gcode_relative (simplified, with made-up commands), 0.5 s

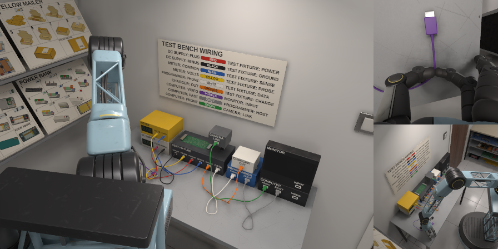R 702 326 9, -6 5 -100, -78 63 8, 0, tips 0 -13 158, 30 97 175, 0 7 161, -30 97 175. Base. Camera -403 -237 975, 85 12 -52, 15 -99 2

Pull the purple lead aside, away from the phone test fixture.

G91 G1 X-0.2 Y0.4 Z-0.1 A0.0 B-0.1 C0.4 S22.4
M100 (thumb) 0.0 -12.2 2.0
M100 (index) 0.0 25.1 -17.6
M100 (middle) 0.0 18.0 2.7
M100 (ring) 0.0 22.8 -15.8
